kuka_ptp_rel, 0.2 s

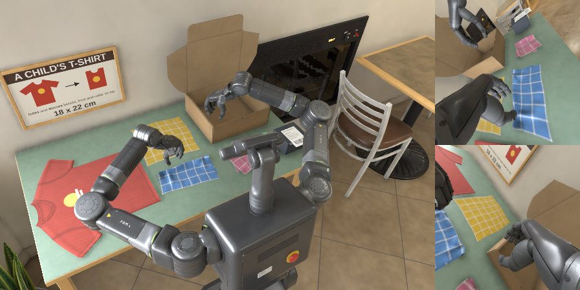R joints 110 43 -83 90 84 -71 24, 599 -172 202, 0 0 -100, 91 41 0, 39, tips 15 20 124, 21 74 125, 4 74 125, -13 74 122, -28 76 109. L joints 93 37 -74 97 94 -67 -11, 518 59 118, 0 0 -100, -35 94 0, 39, tips 15 -20 124, 21 -74 126, 4 -74 126, -12 -75 122, -28 -76 109. Torso joints 192. Base. Camera -365 417 1157, 60 -38 -71, -50 -87 4

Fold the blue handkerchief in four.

R: GRIP(39.5)
L: PTP_REL {A1 -0.43, A2 -1.69, A3 0.27, A4 -1.18, A5 1.31, A6 -0.60, A7 -3.26}
L: SET_ring({ring_x 0.0, ring_y 1.1, ring_z 0.0})
